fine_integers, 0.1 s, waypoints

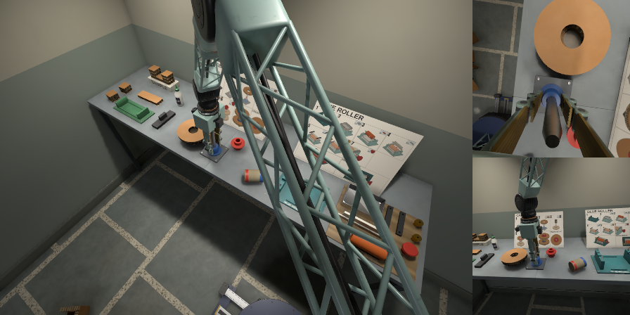R 550 719 46, 0 0 -100, 100 0 0, 51. Base. Camera 42 251 864, 50 33 -80, 55 -84 0
54951,71949,4644,22172,22233,7,5096,0,0,0

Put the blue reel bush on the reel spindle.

54957,71948,4650,22170,22235,28,8893,-1,-54,0
